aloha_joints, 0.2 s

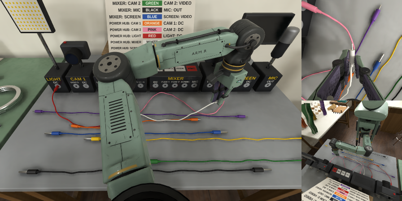R joints -21 100 76 103 -102 -98 -18, 642 -266 911, 2 -6 -100, -92 -40 1, 11. Torso joints 590. Base. Head 0 46. Camera 237 0 1321, 70 0 -72, 0 -100 0
[-0.366, 1.743, 1.329, 1.793, -1.785, -1.708, -0.308, 0.09, 0.590, 0.000, 0.000, 0.000, -0.001, 0.801]

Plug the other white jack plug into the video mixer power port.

[-0.425, 1.753, 1.344, 1.770, -1.777, -1.700, -0.384, 0.00, 0.591, 0.000, 0.000, 0.000, -0.002, 0.799]
